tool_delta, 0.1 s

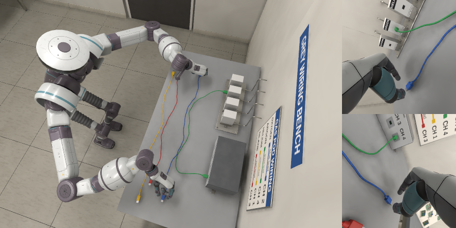R -72 1265 131, -15 80 -58, 96 -3 -29, 17, tips 21 32 153, 23 84 155, 9 55 93. L 176 1265 948, 20 81 55, -96 4 29, 16, tips 22 -32 153, 23 -84 154, 9 -55 92. Base. Camera 1321, -2 90 44, 100 2 0

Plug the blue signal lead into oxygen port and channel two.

R503499505500500500499t500500500i500500499m500500500 L504500505500500500501t500500500i500500500m500500500 B500500500
